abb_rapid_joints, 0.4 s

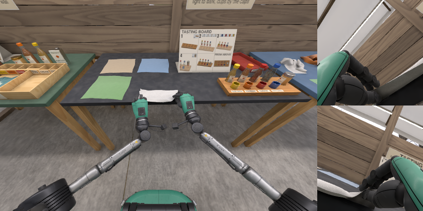R joints 20 31 -37 99 -88 -24 126, 605 -100 36, 83 32 -45, 48 0 88, 0, tips 16 41 125, 27 48 125, 7 51 127, -9 40 61, -21 40 55. L joints 25 20 -51 90 -89 -61 103, 595 92 32, 93 20 -31, -32 -1 -95, 8, tips 13 -24 128, 24 -47 125, 6 -47 126, -10 -40 66, -22 -39 60. Torso joints 219. Base. Head 0 38. Camera 151 0 448, 68 0 -73, 0 -100 0
T_ROB_R: MoveAbsJ [19.5,31.2,-37.3,98.8,-87.6,-24.2,126.3], vmax, fine, tool0;
T_ROB_R: g_MoveTo 0.0;
T_ROB_R: Set_thumb [15.6,40.7,125.2];
T_ROB_R: Set_index [26.9,48.1,124.6];
T_ROB_R: Set_middle [6.8,50.6,126.6];
T_ROB_R: Set_ring [-9.5,40.0,60.8];
T_ROB_R: Set_little [-21.0,39.8,54.9];
T_ROB_L: MoveAbsJ [25.0,20.0,-51.4,90.2,-89.2,-61.1,103.1], vmax, fine, tool0;
T_ROB_L: g_MoveTo 8.3;
T_ROB_L: Set_thumb [13.2,-23.5,127.8];
T_ROB_L: Set_index [23.6,-46.9,124.6];
T_ROB_L: Set_middle [6.5,-46.8,125.6];
T_ROB_L: Set_ring [-9.8,-40.4,65.9];
T_ROB_L: Set_little [-21.5,-38.7,59.5];
Set_torso [219.1];
Set_base [0.0,0.0,0.0];
Set_head [0.0,38.1];

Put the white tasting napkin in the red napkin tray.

T_ROB_R: MoveAbsJ [20.2,30.9,-37.7,97.5,-88.7,-24.2,127.6], vmax, fine, tool0;
T_ROB_R: g_MoveTo 0.4;
T_ROB_R: Set_thumb [19.4,74.7,108.6];
T_ROB_R: Set_index [20.2,36.5,118.8];
T_ROB_R: Set_middle [4.6,32.8,115.9];
T_ROB_R: Set_ring [-10.4,40.9,57.3];
T_ROB_R: Set_little [-21.1,40.8,52.2];
T_ROB_L: MoveAbsJ [26.3,19.4,-51.5,87.7,-90.2,-61.1,104.9], vmax, fine, tool0;
T_ROB_L: g_MoveTo 0.0;
T_ROB_L: Set_thumb [18.3,-71.2,109.8];
T_ROB_L: Set_index [18.9,-34.2,118.4];
T_ROB_L: Set_middle [4.4,-33.8,117.3];
T_ROB_L: Set_ring [-9.8,-40.4,62.9];
T_ROB_L: Set_little [-20.5,-39.3,56.4];
Set_base [-0.1,0.0,0.0];
